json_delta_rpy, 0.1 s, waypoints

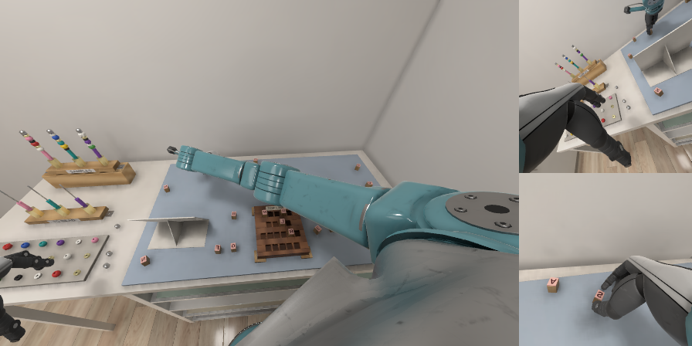R 692 -180 37, 38 12 -92, 30 -95 0, 15, tips 15 26 124, 16 68 125, 6 43 74. L 427 256 160, 0 0 -100, -98 20 0, 96, tips 15 12 123, 21 -106 124, 4 -106 125. Base. Head -35 45. Camera 126 -47 550, 58 -41 -71, -57 -82 0

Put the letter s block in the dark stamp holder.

{"right": {"position": {"x": 1.4, "y": 0.5, "z": -2.6}, "rotation": {"roll": 0.1, "pitch": 0.3, "yaw": 0.6}, "thumb": {"thumb_x": 0.2, "thumb_y": -0.1, "thumb_z": 0.0}, "index": {"index_x": -0.1, "index_y": 0.4, "index_z": -0.7}, "middle": {"middle_x": -0.4, "middle_y": 0.2, "middle_z": -0.8}}, "left": {"position": {"x": -0.2, "y": 0.0, "z": 0.4}}, "base": {"forward": 0.4, "left": 0.0, "turn_left": 0.0}, "head": {"pan": 0.1, "tilt": 0.0}}
